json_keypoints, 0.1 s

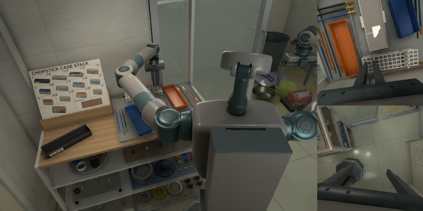R 469 -378 278, 0 0 -100, 0 -100 0, 128. L 740 373 114, -2 -1 -100, -29 96 0, 20. Base. Camera -570 186 951, 78 11 -61, 8 -99 -7
{"right": {"points": [469.3, -378.2, 397.9, 469.2, -304.1, 277.9, 469.1, -452.1, 277.8]}, "left": {"points": [742.0, 374.0, 234.0, 734.4, 392.2, 114.0, 745.9, 354.2, 114.1]}, "base": [0.0, 0.0, 0.000]}

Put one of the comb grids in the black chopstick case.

{"right": {"points": [469.1, -378.4, 397.8, 469.0, -304.3, 277.8, 469.0, -452.3, 277.7]}, "left": {"points": [756.2, 398.4, 211.9, 750.3, 416.9, 91.8, 762.4, 379.1, 91.9]}, "base": [-0.1, 0.1, 0.000]}
